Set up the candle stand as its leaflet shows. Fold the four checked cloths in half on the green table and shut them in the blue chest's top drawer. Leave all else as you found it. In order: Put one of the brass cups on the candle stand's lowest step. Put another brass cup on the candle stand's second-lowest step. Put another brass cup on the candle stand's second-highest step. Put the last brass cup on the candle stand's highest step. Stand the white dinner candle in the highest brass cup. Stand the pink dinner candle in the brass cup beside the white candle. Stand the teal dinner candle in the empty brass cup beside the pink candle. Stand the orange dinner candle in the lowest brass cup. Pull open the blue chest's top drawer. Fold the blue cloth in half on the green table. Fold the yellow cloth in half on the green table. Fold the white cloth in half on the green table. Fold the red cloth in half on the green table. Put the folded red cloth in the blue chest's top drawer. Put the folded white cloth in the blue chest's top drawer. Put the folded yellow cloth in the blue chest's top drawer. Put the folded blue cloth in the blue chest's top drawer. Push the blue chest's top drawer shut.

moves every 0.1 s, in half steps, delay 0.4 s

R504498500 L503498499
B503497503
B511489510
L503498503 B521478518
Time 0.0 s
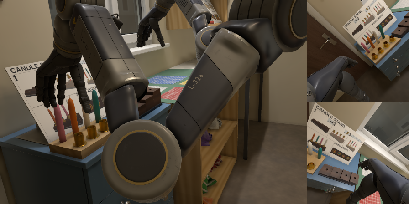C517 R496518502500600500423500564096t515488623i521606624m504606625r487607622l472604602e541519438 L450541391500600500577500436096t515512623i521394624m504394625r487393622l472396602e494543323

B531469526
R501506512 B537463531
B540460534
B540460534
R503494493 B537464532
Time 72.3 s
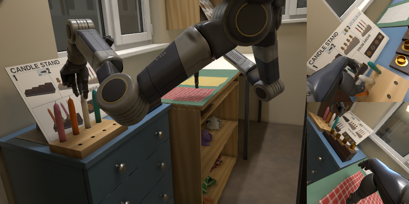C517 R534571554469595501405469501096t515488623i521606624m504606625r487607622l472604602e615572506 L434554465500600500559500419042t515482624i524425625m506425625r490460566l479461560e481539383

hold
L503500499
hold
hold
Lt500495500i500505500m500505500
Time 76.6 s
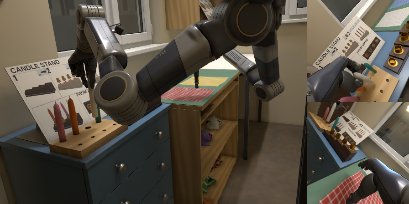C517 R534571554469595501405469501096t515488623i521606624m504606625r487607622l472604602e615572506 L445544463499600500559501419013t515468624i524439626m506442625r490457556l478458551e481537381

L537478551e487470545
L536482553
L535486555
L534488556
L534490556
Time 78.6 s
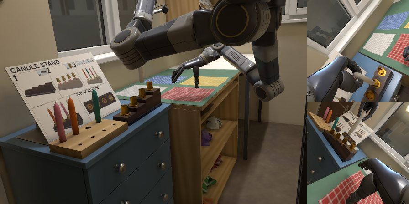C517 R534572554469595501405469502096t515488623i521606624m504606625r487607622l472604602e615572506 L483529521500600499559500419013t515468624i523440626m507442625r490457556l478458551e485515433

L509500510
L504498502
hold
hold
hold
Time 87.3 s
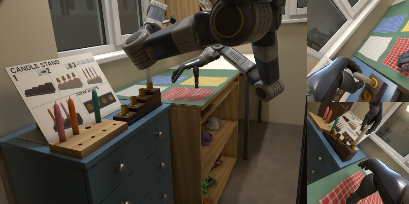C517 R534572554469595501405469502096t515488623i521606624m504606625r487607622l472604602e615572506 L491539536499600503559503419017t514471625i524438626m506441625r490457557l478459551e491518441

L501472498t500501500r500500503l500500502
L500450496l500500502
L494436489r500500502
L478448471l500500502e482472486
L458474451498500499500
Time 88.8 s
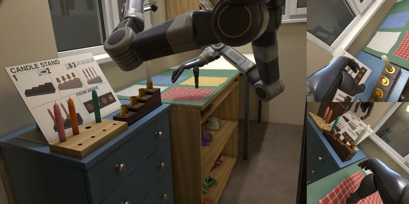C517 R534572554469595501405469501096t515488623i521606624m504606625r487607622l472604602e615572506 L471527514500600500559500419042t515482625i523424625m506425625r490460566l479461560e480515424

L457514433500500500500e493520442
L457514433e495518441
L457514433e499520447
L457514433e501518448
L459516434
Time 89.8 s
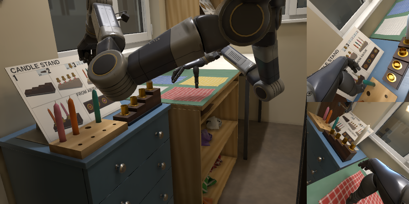C517 R534572554469595501405469502096t515488623i521606624m504606625r487607622l472604602e615572506 L446535478500600500559500419042t515482625i523424625m506425625r490460566l479461560e476528393

L459512434e509504460
L459512434
L457508433
L459508434
L466522444
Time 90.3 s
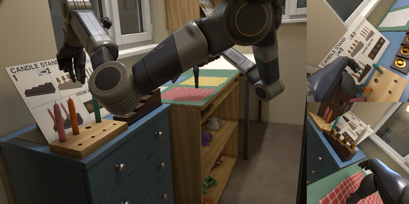C517 R534571554469595501405469501096t515488623i521606624m504606625r487607622l472604602e615572506 L434540460500600500559500419042t515482625i523424625m506425625r490460566l479461560e478532381

L474536454
L487536475
L497526492
L503512499
hold
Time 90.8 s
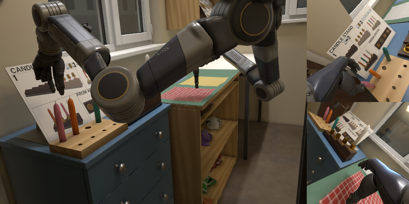C517 R534571554469595501405469501096t515488623i521606624m504606625r487607622l472604602e615572506 L422544442500600500559500419042t515482625i523424625m506425625r490460566l479461560e481534373

L502500501
hold
hold
L503502499
L503510499
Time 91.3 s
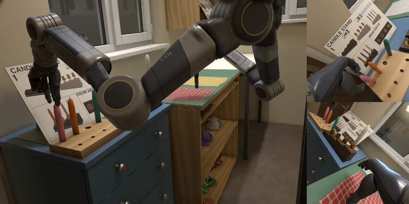C517 R534571554469595501405469501096t515488623i521606624m504606625r487607622l472604602e615572506 L420550439500600500559500419042t515482625i523424625m506425625r490460566l479461560e483537372

L500520500
L500528500e506510496
L500534500
L501532498
L503522499
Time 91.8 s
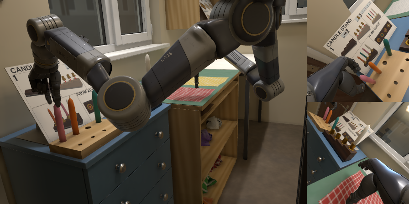C517 R534571554469595501405469501096t515488623i521606624m504606625r487607622l472604602e615572506 L420551439500600500559500419042t515482625i523424625m506425625r490460566l479461560e484538372

L502514501
L502506501
hold
hold
hold
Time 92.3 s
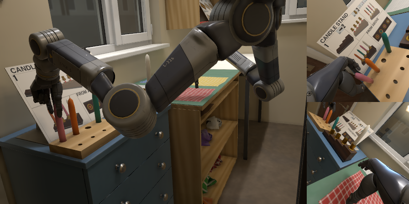C517 R534571554469595501405469501096t515488623i521606624m504606625r487607622l472604602e615572506 L420559439500600500559500419042t515482625i523424625m506425625r490460566l479461560e486542371

hold
hold
L502498501
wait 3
Lt500494500i500504500m500505500
hold
Lt500495500i500504500m500505500
Lt500495500i500504500m500505500
Lt500496500i500504500m500505500
Lt500495500i500504500m500505500
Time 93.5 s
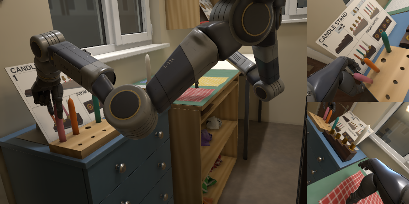C517 R534571554469595501405469501096t515488623i521606624m504606625r487607622l472604602e615572506 L420560439500600500559500419042t515481625i523424625m506425625r490460566l479461560e486542372

Lt500495500i500504500m500505500
Lt500495500i500504500m500505500
Lt500495500i500504500m500505500
Lt500495500i500504500m500505500
Lt500500499i500504500m500500499
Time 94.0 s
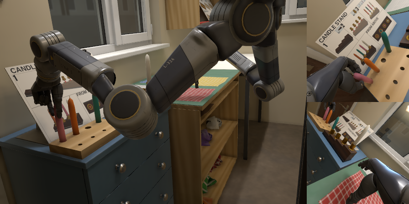C517 R534571554469595501405469501096t515488623i521606624m504606625r487607622l472604602e615572506 L420560439500600500559500419024t515472625i523432625m506435625r490460566l479461560e486542372

Lt500495499i500501500m500502499
Lt501487497i500503499m500505498r500500498l500500498
Lt501482494i499505498m500508497r500500497
Lt501486496i499505498m500507497r500500497l501500497
Lt501488496i499506498r500500497
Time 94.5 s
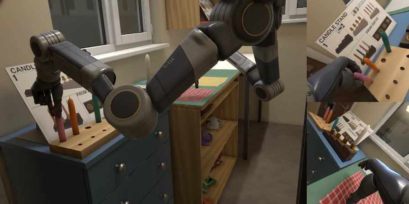C517 R534571554469595501405469501096t515488623i521606624m504606625r487607622l472604602e615572506 L420560439500600500559500419015t515469625i523437625m506440626r490460566l479461560e486542372

Lm500508497r500500497l501500498
Lr500500497l500500498
hold
L503496499t500486496r500499497l500500498
L503492499l500499498
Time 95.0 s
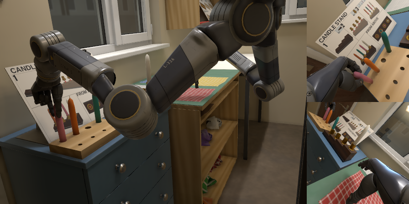C517 R534571554469595501405469501096t515488623i521606624m504606625r487607622l472604602e615572506 L420560439500600500559500419013t516466625i524437625m506439626r490460562l479461556e486542372

L502486501t501486495i499507498r500499498l500499498
L502482501t501485495r499499498l500499498
L503478499m499508496
L501478498r500499499l500499499
L501480498m499509496r500498499
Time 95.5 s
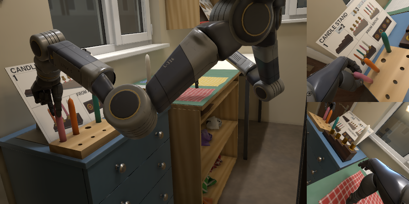C517 R534571554469595501405469501096t515488623i521606624m504606625r487607622l472604602e615572506 L420559439500600500559500419013t516466625i524437625m507440626r490459558l479460553e486542372

L503484499t501484495i498508498m500508497
L502484501
L502482501
L511476496t501484494
L523466493t501483494i499509497
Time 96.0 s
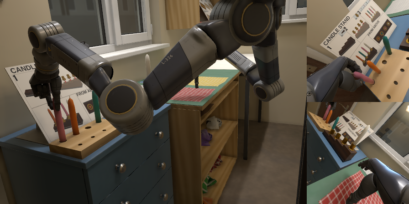C517 R534571554469595501405469501096t515488623i521606624m504606625r487607622l472604602e615572506 L420555439500600500559500419013t516466624i524437625m506440625r490457556l478459551e485540372

L538462488
L554466487e508500477
L560474498
L557480519
L550486540
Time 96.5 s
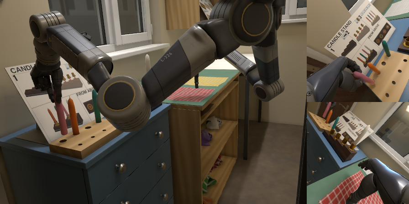C517 R534571554469595501405469501096t515488623i521606624m504606625r487607622l472604602e615572506 L423548439500600500559500419012t516466624i524437625m506440625r490457556l478458551e484538371

L543490552
L539494556
L538494558
L538494558e486490531
L536494557
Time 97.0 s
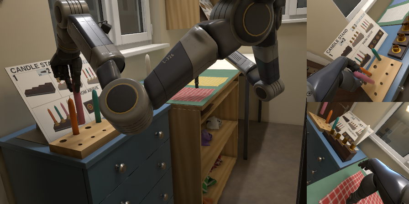C517 R534571554469595501405469501096t515488623i521606624m504606625r487607622l472604602e615572506 L437542442499600500559500419012t516466624i524437625m506440625r490457556l478458551e485539369

L536494557
L538494558
L538494558
L538494558
L537492555
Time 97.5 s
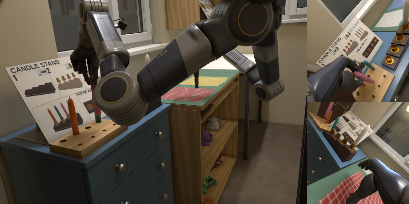C517 R534571554469595501405469501096t515488623i521606624m504606625r487607622l472604602e615572506 L448541460500600500559500419012t516466624i524437625m506440625r490457556l478458551e481537378

L537492555e490482542
L536492557
L534490556
L534488556
L534486556
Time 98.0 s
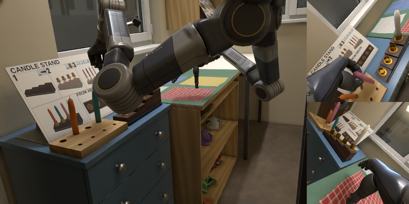C517 R534572554469595501405469501096t515488623i521606624m504606625r487607622l472604602e615572506 L457540474500600499559500419012t516466624i524437625m506440625r490457556l478458551e478534391

L536488557
L534488556e504476552
L534488556e504474550
L534486556
L534488556
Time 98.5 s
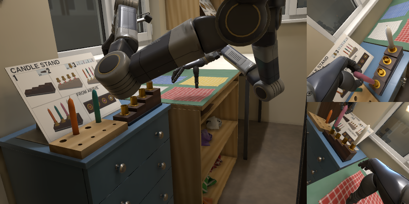C517 R534572554469595501405469501096t515488623i521606624m504606625r487607622l472604602e615572506 L467537492500600499559500419012t516466624i524437625m506440625r490457556l478458551e477529405

L534490556
L533494554
L530500550
L524502539
L517502525
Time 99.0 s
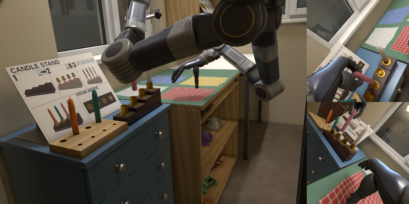C517 R534572554469595501405469502096t515488623i521606624m504606625r487607622l472604602e615572506 L476534509500600499559499419012t516466624i524437625m506440625r490457556l478458551e479522420

L508500512
Lt502484495i498510497
L501498498
hold
hold
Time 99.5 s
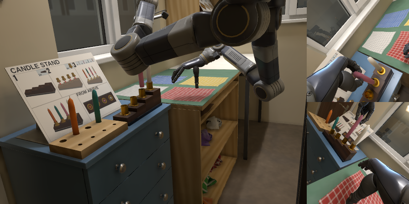C517 R534572554469595501405469502096t515488623i521606624m504606625r487607622l472604602e615572506 L482534520500600499559500419012t516466624i524437625m506440625r490457556l478458551e484519431

hold
hold
L501498494
hold
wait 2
L500500496
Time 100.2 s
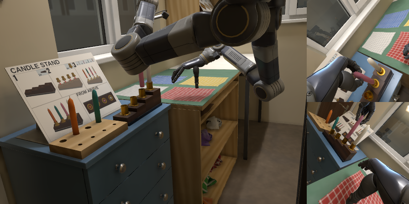C517 R534572554469595501405469502096t515488623i521606624m504606625r487607622l472604602e615572506 L483534521500600500559500419012t516466625i524437625m506441625r490457556l478458551e484519431

L500500496502500501500
L500502496
L502502495503500503500e495500491
hold
L500500496502500501500
L500502496
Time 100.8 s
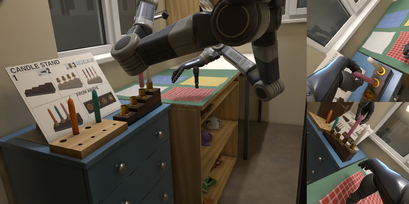C517 R534572554469595501405469502096t515488623i521606624m504606625r487607622l472604602e615572506 L483534520500600500559500419012t516466625i524437625m506441625r490457556l478458551e484520431

L501504498
L501506498
L502510496
L502512496
L500512496
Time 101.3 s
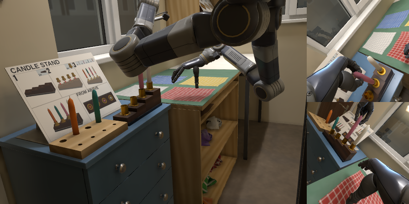C517 R534572554469595501405469501096t515488623i521606624m504606625r487607622l472604602e615572506 L483535520498600502559502419012t516466625i524437625m506441625r490457556l478458551e483520429

L499510497
L501510498
L502512496
L502512496
L501512498
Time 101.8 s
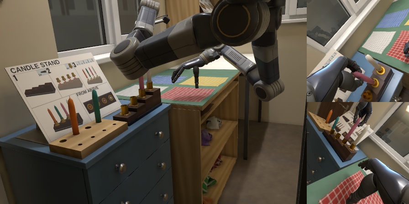C517 R534572554469595501405469502096t515488623i521606624m504606625r487607622l472604602e615572506 L483538520498600502559502419012t516466625i524437625m506441625r490457556l478458551e483522428

L501510498
L502508496
L502506496
hold
hold
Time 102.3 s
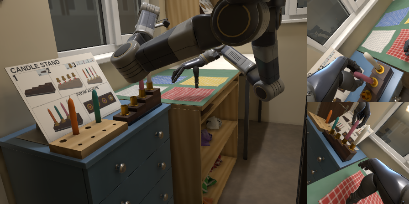C517 R534572554469595501405469502096t515488623i521606624m504606625r487607622l472604602e615572506 L483542520498600502559502419012t516466625i524437625m506441625r490457556l478458551e484525428

Lt500492498i499505499m500503499
L500504496t500499500i500500501m500500501
L500502496t500501500i500498500m500498500
L502500496t500502500i500497500m500497500
Lt500504499i500497499m500496499
Lt500508500i500493500m500491500r500501502l500501501
Lt500513500i500489500m500487500r500504504l501503503
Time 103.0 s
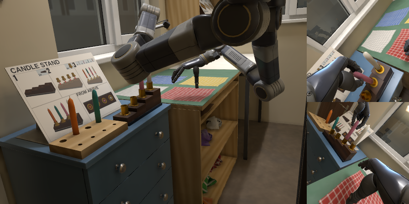C517 R534572554469595501405469502096t515488623i521606624m504606625r487607622l472604602e615572506 L482543520498600502559503419015t516468625i524436626m506440626r490457556l478458551e484525427

L501496498t499510500i500493500m500490500r500501505l501502505
L501488498r500501503l500501503
L501474498i499500500r500499504l500500502
L500452496l500500502
L495438491r500499503
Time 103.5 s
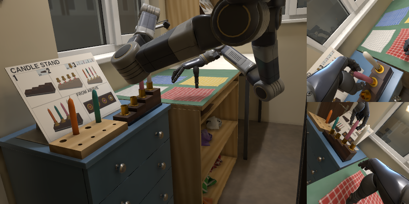C517 R534572554469595501405469501096t515488623i521606624m504606625r487607622l472604602e615572506 L483543520498600502559502419037t516478625i524426626m506427625r490459559l478461553e484525427

L479450478r500500502l501500502e486470492
L462472462
L450490450498500499500r500501501l501500502
L447502446r500501501
L447508446499500497500l500500501
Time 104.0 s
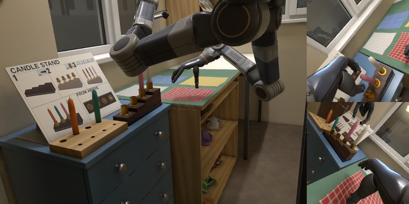C517 R534572554469595501405469502096t515488623i521606624m504606625r487607622l472604602e615572506 L482532519498600502559502419042t515482624i523425625m506425625r490458564l478461557e483520429

L449510447499500497500
L451512448498500499500e488512453
L452516446e489510451
L452518444
L454520445
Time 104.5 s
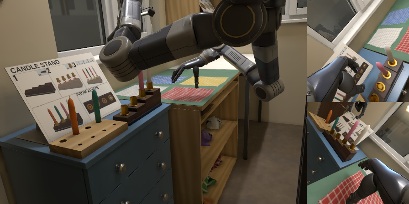C517 R534571554469595501405469501096t515488623i521606624m504606625r487607622l472604602e615572506 L469531507499600501559501419042t515482624i523425625m506425625r490459566l479461559e478521419

L453520447
L453522447
L454522445
L456524446
L465536456
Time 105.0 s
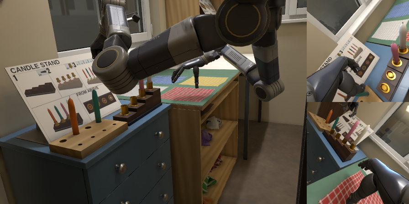C517 R534571554469595501405469501096t515488623i521606624m504606625r487607622l472604602e615572506 L454536491500600500559500419042t515482624i523425625m506425625r490460566l479461560e476526405

L474548469e511524470
L488542484
L498526495
L503512499
hold
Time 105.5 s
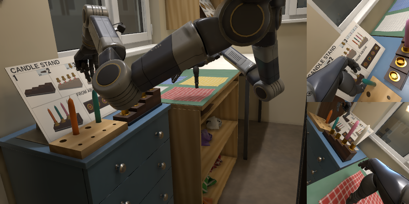C517 R534571554469595501405469501096t515488623i521606624m504606625r487607622l472604602e615572506 L443543479500600500559500419042t515482624i523425625m506425625r490460566l479461560e478533394

L501500498
hold
hold
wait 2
L502498501
hold
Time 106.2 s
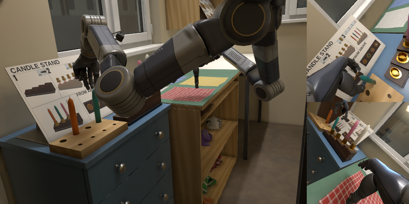C517 R534571554469595501405469501096t515488623i521606624m504606625r487607622l472604602e615572506 L441550477500600500559500419042t515482624i523425625m506425625r490460566l479461560e479536391

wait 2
L501504498
L501510498
L502520496
L502528496
L501532498
L503530499
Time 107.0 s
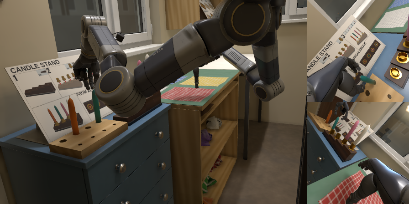C517 R534571554469595501405469501096t515488623i521606624m504606625r487607622l472604602e615572506 L441551477500600500559500419042t515482624i523425625m506425625r490460566l479461560e479536391

L501522498
L502514496
hold
L503500499
hold
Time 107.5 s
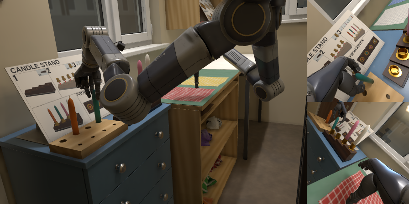C517 R534571554469595501405469501096t515488623i521606624m504606625r487607622l472604602e615572506 L441558477500600500559500419042t515482624i523425625m506425625r490460566l479461560e482540390

hold
Lt500495500i500505500m500505500
hold
Lt500495500i500505500m500505500
Lt500496500i500505500m500505500
Lt500496500i500505500m500505500
Lt500496500i500506500m500505500
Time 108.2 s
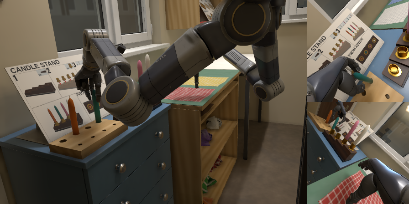C517 R534571554469595501405469501096t515488623i521606624m504606625r487607622l472604602e615572506 L441560477500600500559500419040t515481624i523426626m506426625r490460566l479461560e483542390

Lt500495500i500506500m500505500
Lt500495500i500506500m500505500
Lt500495500i500506500m500505500
Lt499500500i500501500m500505500
Lm500505500
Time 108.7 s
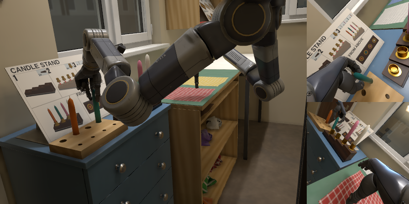C517 R534571554469595501405469501096t515488623i521606624m504606625r487607622l472604602e615572506 L441560477500600500559500419025t515474624i523434626m506434625r490460566l479461560e483542390

L501500498t500496499i500504499m500501500
Lt501489497i499507498m500502498r500500499l500500499
Lt502484496i499508498m500504498r500500497l501500497
Lm500505498
Lr500500497l501499497
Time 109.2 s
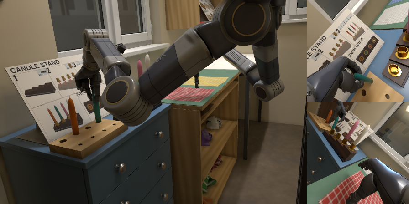C517 R534571554469595501405469501096t515488623i521606624m504606625r487607622l472604602e615572506 L441560477500600500559500419016t515472625i524439626m506442626r490460566l479461560e483542390

Li498509497m499506497r500500497l501500497
Lt502486496l500500498
Lr500500497l500500498
L501496498t502485496l500500498
L501492498i498510497r500499497l500499498
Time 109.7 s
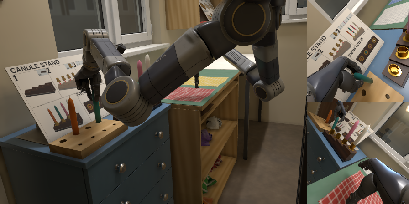C517 R534571554469595501405469501096t515488623i521606624m504606625r487607622l472604602e615572506 L441560477500600500559500419013t515469624i524440626m507441626r490460563l479461557e483542390

L501486498t502484495
L503482499i498510496l500499499
L503478499i498511496r499499499l500499499
L503478499t502484495m500506497
L501480498
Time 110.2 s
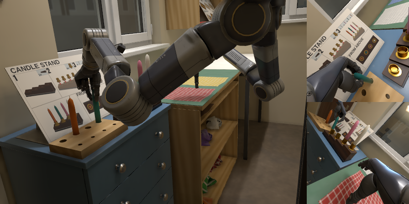C517 R534571554469595501405469501096t515488623i521606624m504606625r487607622l472604602e615572506 L441560477500600500559500419013t515469625i524440626m506442625r490460559l479461553e482541390

L501484498t502483495r500499499l500499499
L501486498
L503484499i497512496r500499499
L511476496t503482494
L525466493e491484496
